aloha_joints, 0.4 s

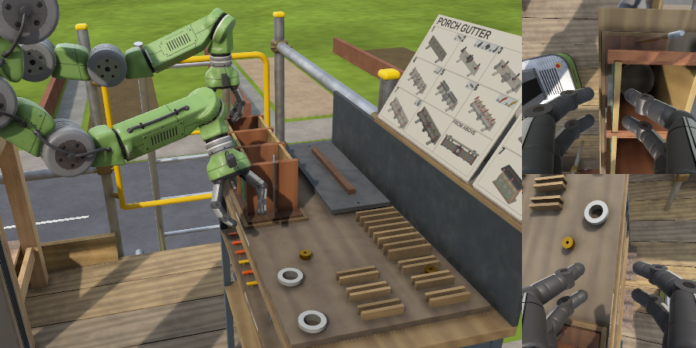R joints -6 -32 64 68 111 116 -28, 448 -285 103, 13 -50 -86, -98 9 -20, 54, tips 18 -35 146, 18 35 146, -18 36 146, -18 -35 146. L joints -10 9 58 44 123 144 -59, 567 113 191, 0 0 -100, 98 -22 0, 34, tips 18 25 146, 18 -25 147, -18 -25 147, -18 24 146. Torso joints 840. Base. Camera 42 -1216 685, 39 82 -43, 90 -44 -2
[-0.174, 0.158, 1.006, 0.771, 2.153, 2.506, -1.034, 0.27, 0.018, 0.025, 0.146, 0.018, -0.025, 0.147, -0.018, -0.025, 0.147, -0.018, 0.024, 0.146, -0.109, -0.559, 1.117, 1.188, 1.931, 2.021, -0.493, 0.43, 0.018, -0.035, 0.146, 0.018, 0.035, 0.146, -0.018, 0.036, 0.146, -0.018, -0.035, 0.146, 0.840, 0.000, 0.000, 0.000]

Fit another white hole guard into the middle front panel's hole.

[-0.175, 0.159, 1.006, 0.770, 2.152, 2.506, -1.034, 0.27, 0.018, 0.025, 0.146, 0.018, -0.025, 0.147, -0.018, -0.025, 0.147, -0.018, 0.025, 0.146, 0.382, -0.224, 1.057, 0.950, 2.245, 2.095, -0.693, 0.43, 0.018, -0.036, 0.146, 0.018, 0.036, 0.146, -0.018, 0.036, 0.146, -0.018, -0.036, 0.146, 0.840, 0.000, 0.000, 0.000]
